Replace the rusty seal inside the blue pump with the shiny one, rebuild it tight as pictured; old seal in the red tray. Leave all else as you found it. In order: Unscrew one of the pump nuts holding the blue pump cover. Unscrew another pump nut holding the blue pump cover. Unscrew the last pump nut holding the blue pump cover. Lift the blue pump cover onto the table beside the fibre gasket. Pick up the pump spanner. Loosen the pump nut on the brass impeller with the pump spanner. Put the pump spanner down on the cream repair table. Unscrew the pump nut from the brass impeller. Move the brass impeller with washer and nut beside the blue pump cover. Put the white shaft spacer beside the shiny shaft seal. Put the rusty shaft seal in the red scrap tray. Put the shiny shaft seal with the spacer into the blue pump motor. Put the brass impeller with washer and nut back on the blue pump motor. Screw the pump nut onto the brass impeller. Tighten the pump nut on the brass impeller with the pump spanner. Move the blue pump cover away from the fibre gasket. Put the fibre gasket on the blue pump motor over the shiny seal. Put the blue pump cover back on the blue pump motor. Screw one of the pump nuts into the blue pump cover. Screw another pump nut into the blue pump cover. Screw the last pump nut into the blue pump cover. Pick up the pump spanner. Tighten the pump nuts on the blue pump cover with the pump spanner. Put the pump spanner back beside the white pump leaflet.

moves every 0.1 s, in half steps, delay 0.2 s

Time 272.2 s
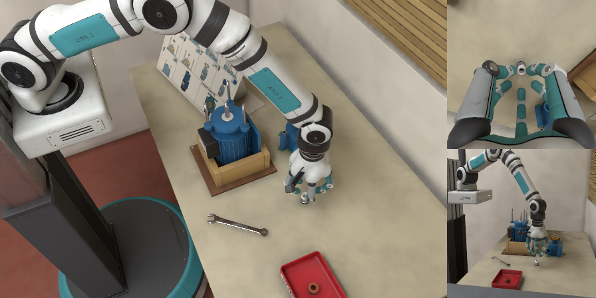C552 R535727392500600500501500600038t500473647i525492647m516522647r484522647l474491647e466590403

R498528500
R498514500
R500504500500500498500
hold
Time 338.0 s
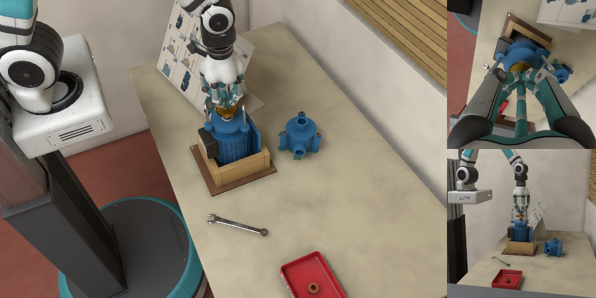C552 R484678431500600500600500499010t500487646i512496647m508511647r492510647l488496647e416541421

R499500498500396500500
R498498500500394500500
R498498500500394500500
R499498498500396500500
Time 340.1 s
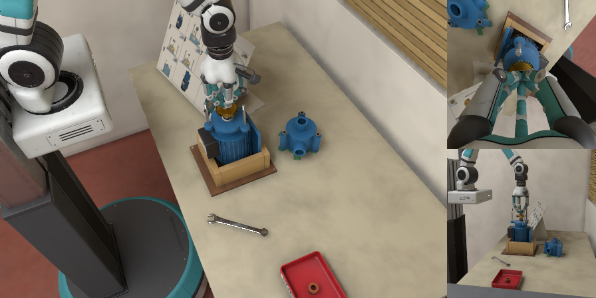C552 R484678431500600500400500509010t500487646i512496647m508511647r492510647l488496647e416541421

Rt500505496i491502494m495492494r505492494l509502494
R497508497502506500500
R499508498500542500500t500506497i492502495m495494495r505494495
R499506498500582500500m496495496l508503496
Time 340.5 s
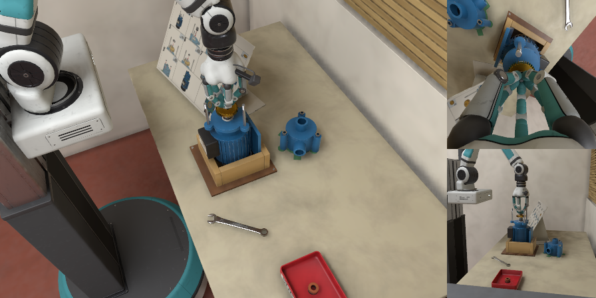C552 R484679431500600500400500509008t500487647i512496647m507510647r493509648l489496647e417541421

R498506500500602500500
R499508498500606500500
R497510497500608502500m495496497r503494496l506501497
R497510497500608502500t500504497i493504496m495495496r503494496l507501496
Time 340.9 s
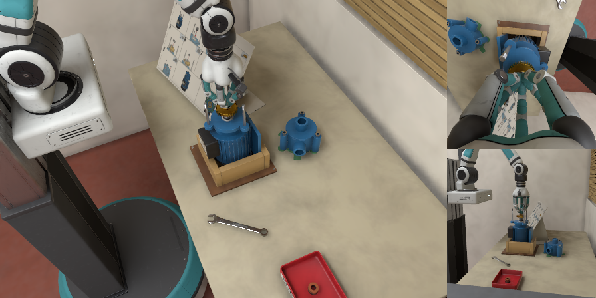C552 R485679431500600500416500555003t500490645i509496645m507506645r496508645l491498645e417541421

R497510497500606500500t500505497i492505495m494495495r503493495l508501495
R497510497500606500500t500506497i491505495m493494495r503491495l509501495
R496510499500606502500t500506496i490506493m492493494r504491494l511501493
R496510499500606502500t500507496i489506493m491492494r505490494l512501493
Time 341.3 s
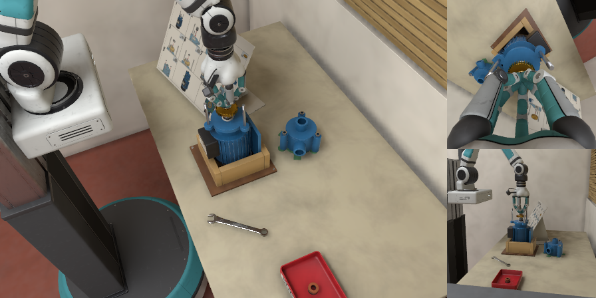C552 R485679431500600500479500598002t500490645i508495645m507506645r497508644l491500645e417541421

R496510499500608500500i488506492m490491493r505489493l514501492
R495510497500608500500t500509495i487506492m490491492r505487492l515501491
R495510497502606500500i486507491m489490491r506486491l517500490
R495510497501606502500t500510494i485508490m488489490r506485490l518500489
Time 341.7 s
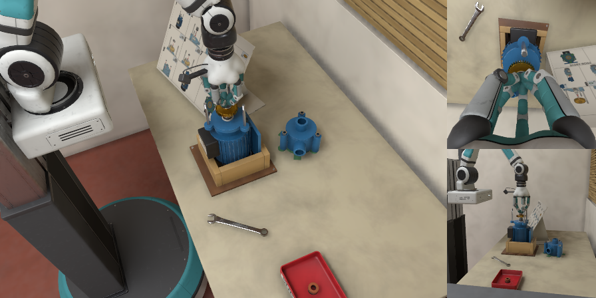C552 R485679431500600500554500584002t500490645i508495644m507505645r498509645l490501645e417541421

R495510497500608502500t500511493i484508489m487488489r507484488l519499488
R496510499500608502500t500512493i483508488m486488488r507482488l520500487
R496510499500606500500i481508487m485487487r507482487l520501487
R494510499500606500500t500513492i480508486m486486486r508482486l521501486
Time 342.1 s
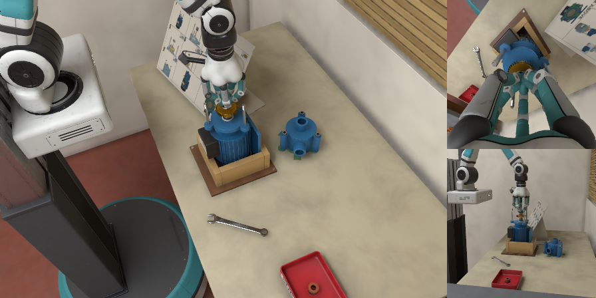C552 R485679430500600500598500522003t500490645i509495645m509504645r499509645l491502645e417541421

R494510499500608502500t500513491i480510485m485485485r508480485l522500485
R494510499500608502500t500515490i479510484m483484484r508479484l523499484
R494508499500608502500i478511483m482484483l524498484
R494510501500608500500t500516490i477511482m481483482r508477483l525498483
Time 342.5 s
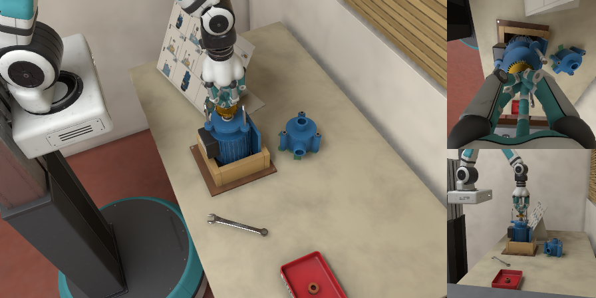C552 R485679430500600500585500447003t500490645i508494645m509504645r501510644l491505644e417541421

R496510501500606500500t500514491i478511484m483485484r507479485l522497485
R496510501500606500500t500510494i483509488m486489489r504483490l517495490
R498510501500608500500t500495503i503502502m497506502r491500503l498492503
R500510500500608500500t500503498i492506495m490497495r498490496l509495496
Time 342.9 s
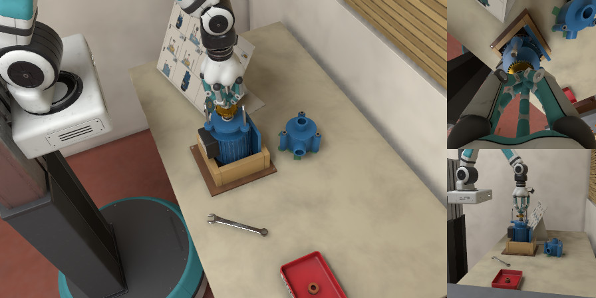C552 R484679430500600500523500403003t500491644i509494645m510504645r502510644l492505644e416541421

R500508500501606502500t500510494i484509488m484489488r504483489l518497489
R498510500501606502500t500512493i482509487m485488488r506482488l520500488
R498510500500608500500t500512493i482509487m485488488r506482488l520500487
R498510500500598500500t500511493m486487488r507484488
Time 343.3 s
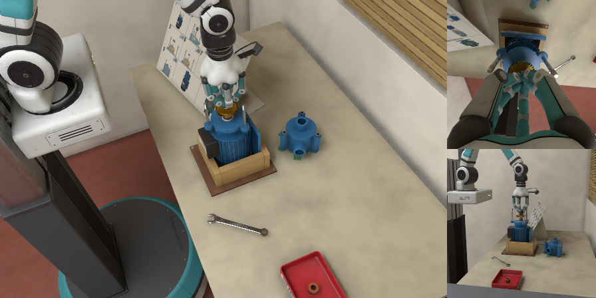C552 R484679430500600500447500415003t500491644i509494645m509504644r500509644l491503645e417541421

R498510500500560500500t500506496i488507492m490491492r503488493l513497492
Rt500499500i497504498m496500498r496497499l501493499
Rt500494502i504502501m500506501r491503502l494491502
Rt500494503m500507502r492504503l493491503
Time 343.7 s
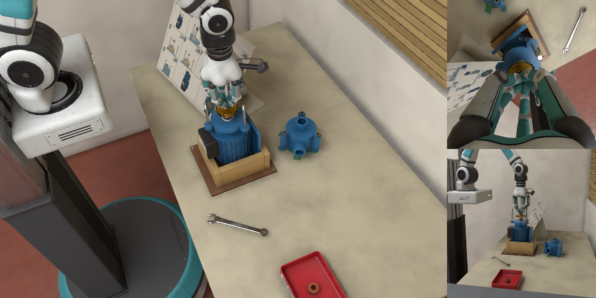C552 R484679431500600500407500463004t500491644i510494645m511503645r503510644l493505644e416541421

R499508498t500494503i506502503m501507503l493494503
Rt500497501i505502502m499506502r494501502l495495502
Rt500499500m498506501
Ri504501501m498506501r494500501
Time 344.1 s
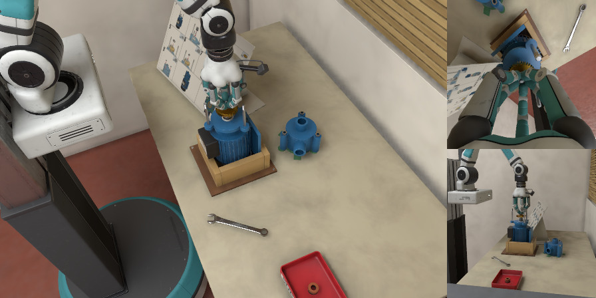C552 R485679431500600500407500464012t500485647i513495646m511509646r495513646l487497646e417541421

Rt500501500i502501501m498505501
Ri499500500l498499502
R498498500t500498500i501499500m502503501r495504502l495498502
R499474498t500494500i504497499m505503500r497505500l490497502
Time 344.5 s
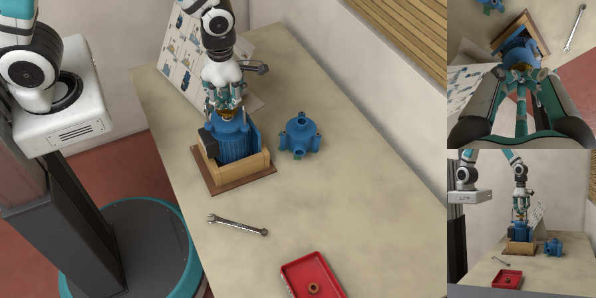C552 R484679430500600500407500464014t500484647i516496647m508514646r491511646l486494646e417541421

R499452498t500491500i508496500m507505500r496507500l487497501
R499448498i507497500l493499500
R499460498m503503500r498504500l498500499
R500474498t500498500
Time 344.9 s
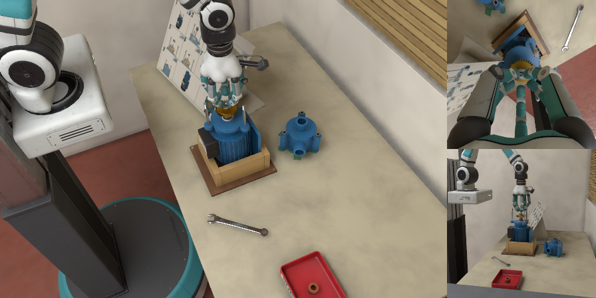C552 R484674431500600500406500465025t500479647i519494646m512517647r487516647l478492647e413540420

R498484500r500501500
hold
R499498498
hold
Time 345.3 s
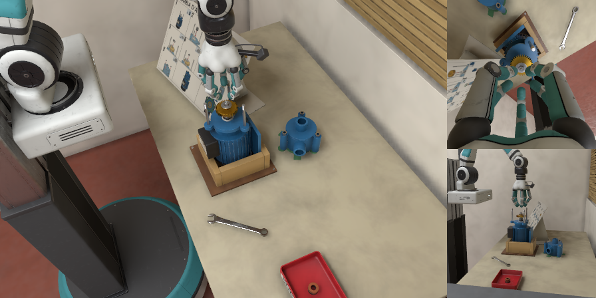C552 R484668431500600500406500465033t500475647i523492647m514520647r485520647l476492647e408538420

hold
hold
R503496488500482500500
R506492477500458500500
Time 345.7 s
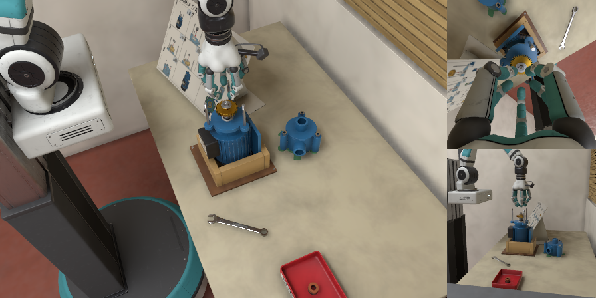C552 R484668430500600500406500465034t500475647i524492647m514520647r485520647l476492647e408538420

R509488465500436500500
R511484457500420500500
R514484452500410500500
R514484450500406500500
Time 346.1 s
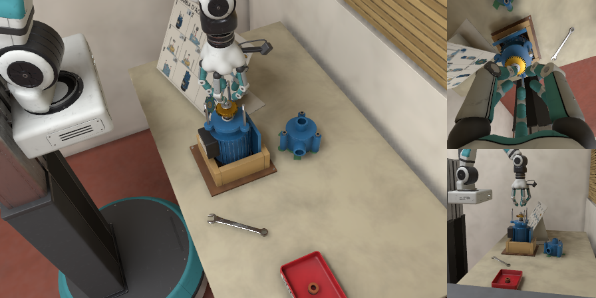C552 R486666425500600500425500434034t500475647i524492647m514520647r485520647l476492647e408538419

R514492450500406500500
R512502450500406500500
R512518451500406500500
R514532452500406500500
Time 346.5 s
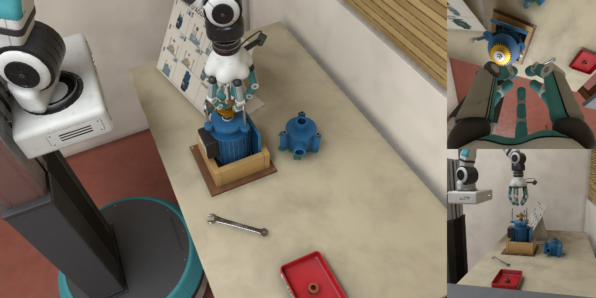C552 R489664415500600500484500401034t500475647i524492647m514520647r485520647l476492647e409538416

R514544452500406500500
R512556451500406500500
R512564451500406498500
R511568453499406498500
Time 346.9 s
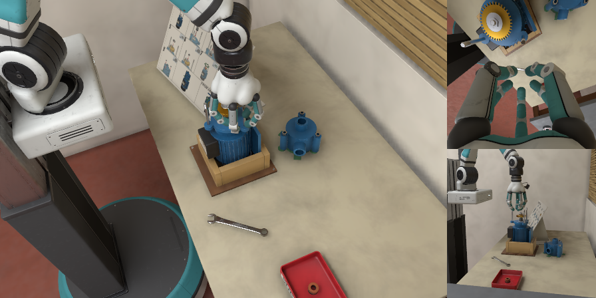C552 R493672405499600501552501414034t500475647i524492647m514520647r485520647l476492647e416541413

R511566453498408500500
R511566453500408500500
R514566452500406498500
R511566453500406498500
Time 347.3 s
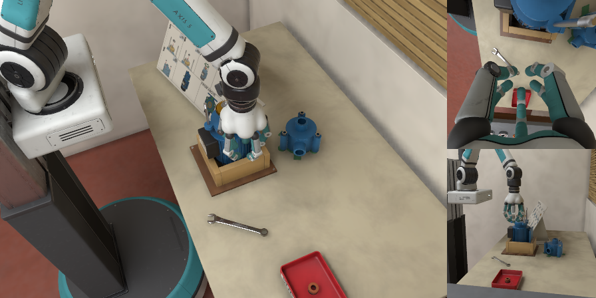C552 R495687394499600500594501467034t500475647i524492647m514520647r485520647l476492647e428547408

R511566453499406498500
R511566453498406500500
R513566454498406500500
R513566454500406498500
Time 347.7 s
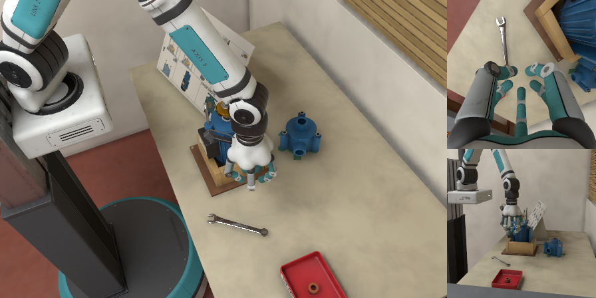C552 R499702384500600500593500536034t500475647i524492647m514520647r485520647l476492647e440555401

R512568451500404498500
R511566453500406498500
R510558459498418500500
R508544467498434500500
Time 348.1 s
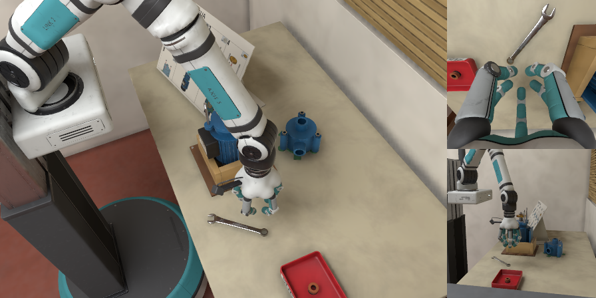C552 R502717374499600501548500588034t500475647i524492647m514520647r485520647l476492647e449567394

R503530478499454498500
R501518488500472498500
R499508494500484500500
R499504496498492500500
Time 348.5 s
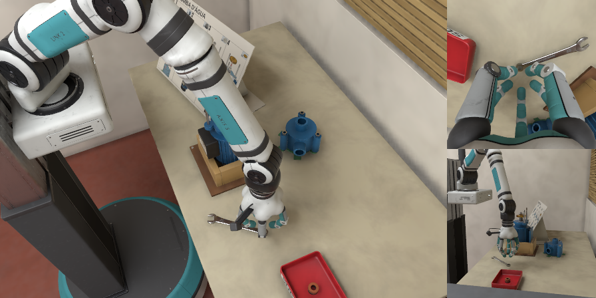C552 R504726368500600500506500600034t500475647i524492647m514520647r485520647l476492646e454576388

R500500498498496500500
hold
hold
R498498501
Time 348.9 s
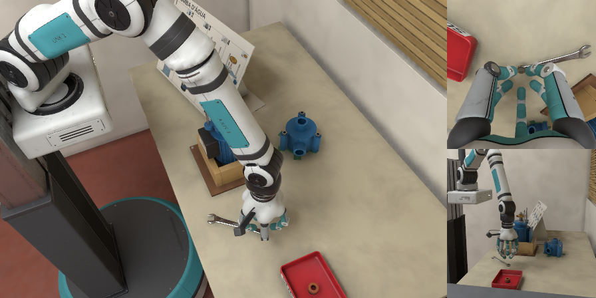C552 R504727367499600500500500600034t500475647i524492647m514520647r485520647l476492646e455577387

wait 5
R498498501
hold
hold
R499524504500500498500
R503548505500498498500
R503552505
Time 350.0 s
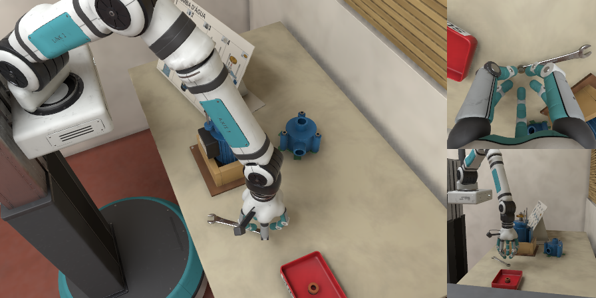C552 R504727367500600500500500600034t500475647i524492647m514520647r485520647l476492646e455577388

R500540502
R498526501500500498500
R498514501
R498504500
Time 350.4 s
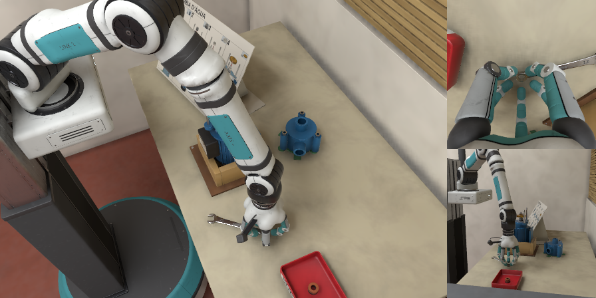C552 R505738368500600500499500600034t500475647i524492647m514520647r485520647l476492646e459585386

hold
hold
R498498501t500502500i498501500m499498500r501499500l501501500
Rt500505500i495502500m497496500r503496500l504502500
Rt500505500m497496500
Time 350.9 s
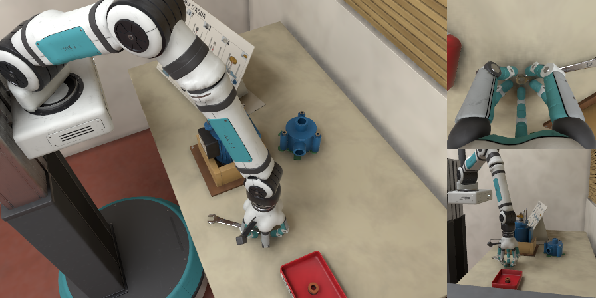C552 R505739368500600500499500600034t500475647i524492647m514520647r485520647l476492646e460587386

Rt500505500i495502500m497495500r503496500l505501500
Rt500505500i499500500m499499500r504496500l505501500
Rt500505500r503496500l505501500
Rt500505500r503495500l503501500
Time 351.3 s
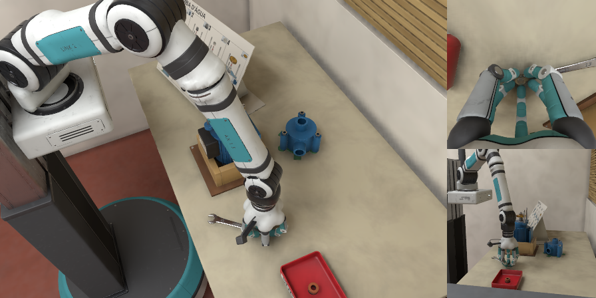C552 R505739368500600500499500600023t500481647i519493647m512517647r488516647l480494647e460586386

Rt500500499r503495499l500500499
Rt500505498i493503497m496493497r504495497l507502497
Rt500514492i482506490m489483489r510485489l518506489
Rt500522487i473509481m484476481r516478480l528509481
Rt500523484i474510481m485477481r517475477l529509478
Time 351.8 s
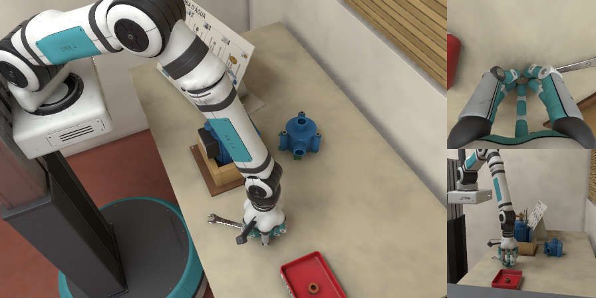C552 R505739368501600500499500600019t500483647i519493647m511517647r491513648l482494647e460586386

Rt500522485i476511482m487477482l528507480
Rt500519487i479512484m488479484r511476481l524504484
Rt500512493i479512485m488481485r511481485l520505487
Rt500513492i478512483m487480484r511480484l521505485
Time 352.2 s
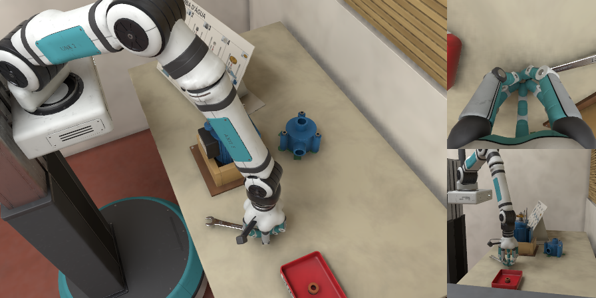C552 R505739368501600500499500600008t500490643i513491645m508513645r496511644l489498643e460586386

Rt500514491m486479483r512479483l522505484
Rt500515490i476513481m486478482r512478482l523506483
Ri475513480m485478481r513477481l524506482
R496500501
R496482501
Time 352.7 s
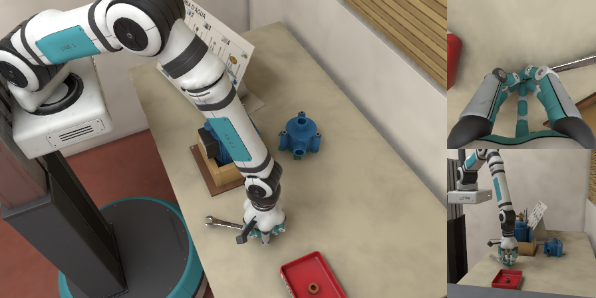C552 R505739368501600500499500600008t500490643i513491645m508513645r496511644l489498644e460586386

R498462501
R498454500
R498462500
R498474500
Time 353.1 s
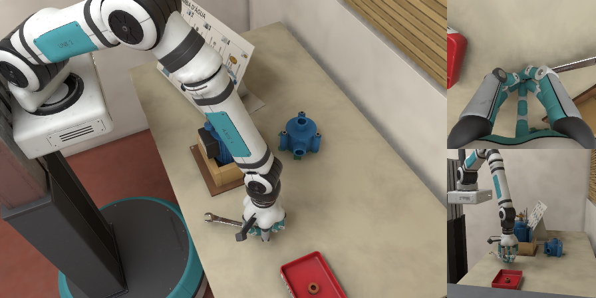C552 R505734368501600500499500600008t500490644i513491645m507512645r495511644l489498644e458583387

R498484501
hold
R500496500
hold
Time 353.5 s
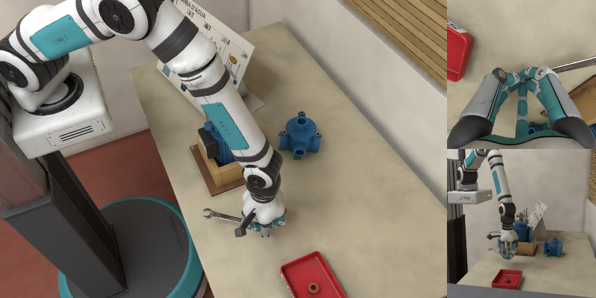C552 R505729368501600500499500600008t500490644i513491645m507512645r495511644l489498644e456579387

hold
hold
R496476516500494500500
R498452533500490500500
R501432548500486498500
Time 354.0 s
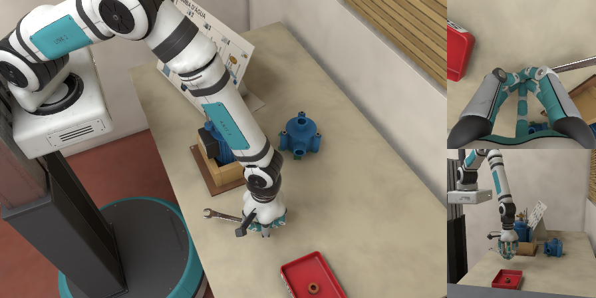C552 R505729368501600500499500600008t500490644i513491645m507512645r495511644l489498644e456579387

R499424553500482498500
R500418558500480498500
R500416558502480499500
R500416558502480499500
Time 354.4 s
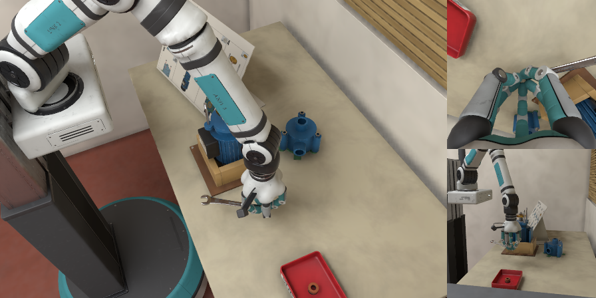C552 R505716377502600500489500599008t500490644i513491645m507512645r495511644l489498644e451568394

R498418557502480500500
R500418558500480500500
R501418556500480498500
R501418556500482498500
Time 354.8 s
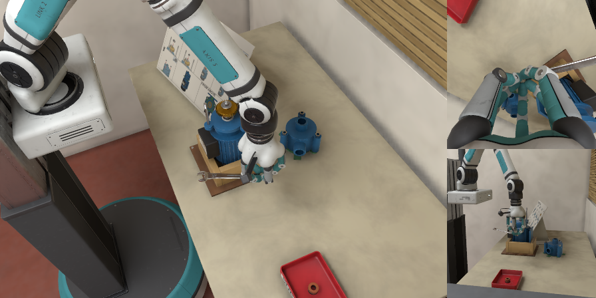C552 R505699389503600501474500597008t500490644i513491645m508512645r496511644l489498644e441556403

R500418558502482499500
R500420560502480499500
R500422560500478498500
R500430566500476498500
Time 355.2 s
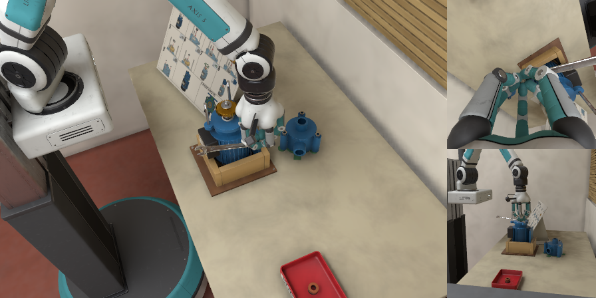C552 R506681402505600502460500592008t500490644i513491645m508512645r496511644l489498644e430548410

R502442577500474498500
R503460587501472496500
R502474593501468496500
R501492595499468496500
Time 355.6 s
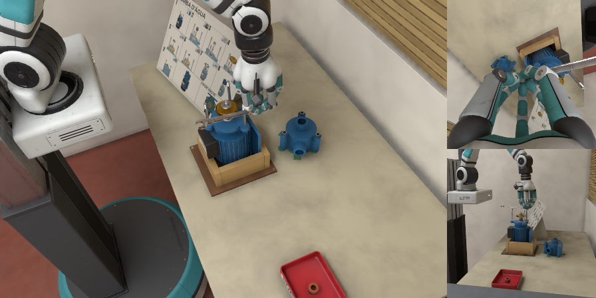C552 R506667417506600503445501583008t500490644i513491645m508512645r496511644l489498644e421543416

R503502596499468496500
R503510596501468496500
R501510595501468496500
R500510591499470496500
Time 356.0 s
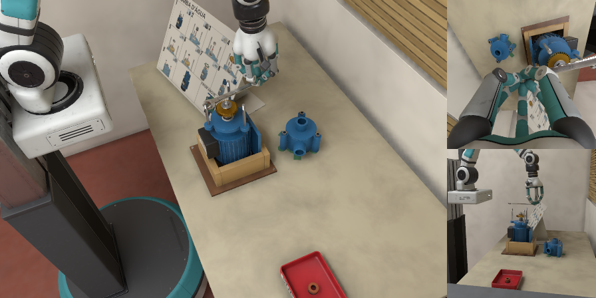C552 R507664438509600503427504568008t500490644i513491645m508512645r496511644l489498644e420542422

R500508582499472496500
R502506560501478496500
R501504539500486498500
R499500520500492498500
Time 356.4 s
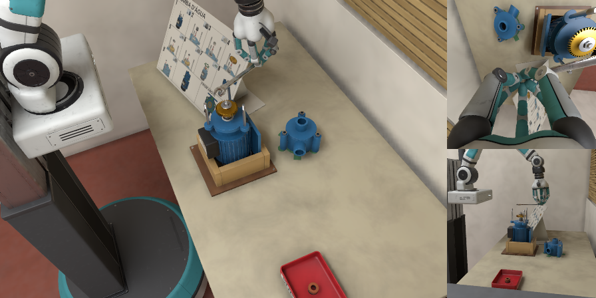C552 R508667458511599504413507550008t500490644i513491645m508512645r496511644l489498644e423544429

R500500510
hold
R500498500500498500500
hold
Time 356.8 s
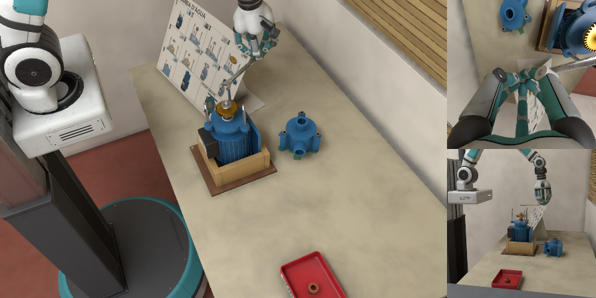C552 R508668464512599505410509543008t500490644i513491645m508512645r496511644l489498644e423545431

R499498498500500500500
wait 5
R499498496
R499498494
hold
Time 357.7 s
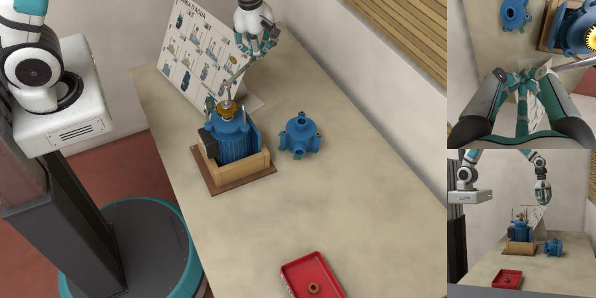C552 R508668464512599505410509543008t500490644i513491645m508512645r496511644l489498644e424545431

hold
hold
R497512489499500494500
R497526481497502489500
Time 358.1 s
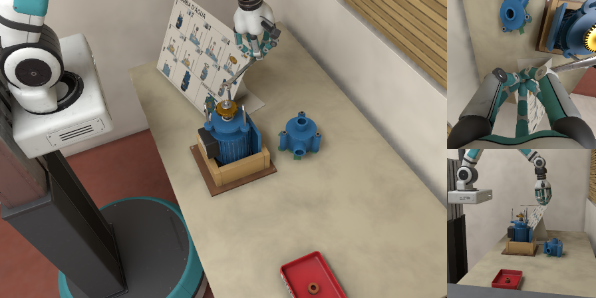C552 R508668464512599505410509543008t500490644i513491645m508512645r496511644l489498644e424545431

R494530482497502489500
R496524491497500489500
R495514497
R496508499499500496500
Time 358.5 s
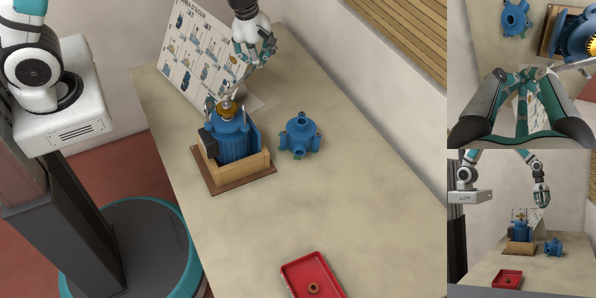C552 R508673461519598504411516543008t500490644i513491645m508512645r496511644l489498644e424545431

R499502498499500498500
hold
hold
R499498498
